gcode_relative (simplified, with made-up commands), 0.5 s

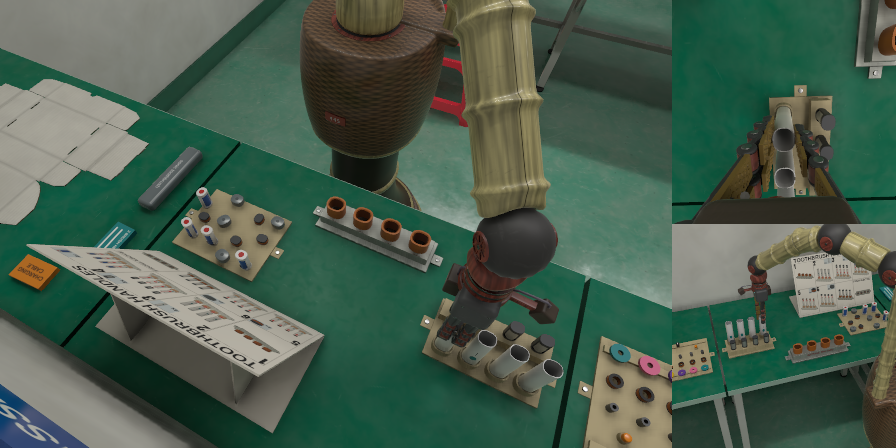R 602 473 122, 0 0 -100, -100 -6 0, 24. Base. Camera 895 424 787, -47 -29 -84, -50 86 -2

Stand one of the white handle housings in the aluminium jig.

G91 G1 X-5.9 Y-13.0 Z50.0 A0.0 B0.0 C0.0 S13.3
